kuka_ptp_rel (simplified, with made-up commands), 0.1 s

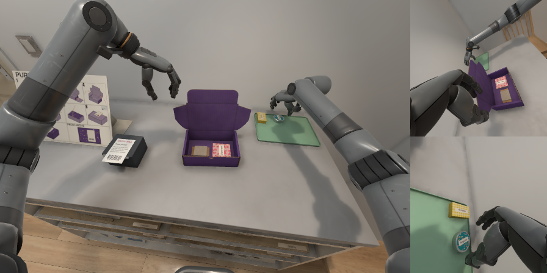R joints 57 43 -36 56 61 -53 -35, 794 -339 927, 25 -29 -92, 75 66 0, 69, tips 17 4 124, 27 90 125, 6 90 125, -16 90 121. L joints 56 56 -19 105 95 -92 -14, 564 159 1131, 0 0 -100, -37 93 0, 40, tips 17 -18 124, 26 -74 125, 6 -75 125, -15 -75 121. Torso joints 629. Base. Camera 131 5 1386, 70 4 -71, 5 -100 0

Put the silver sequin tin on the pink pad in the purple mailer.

R: PTP_REL {A1 -0.51, A2 -0.47, A3 -0.14, A4 -0.47, A5 -0.21, A6 0.88, A7 -0.23}
R: GRIP(72.4)
L: PTP_REL {A1 -0.09, A2 0.07, A3 0.09, A4 0.09, A5 0.05, A6 0.01, A7 0.00}
L: GRIP(39.8)
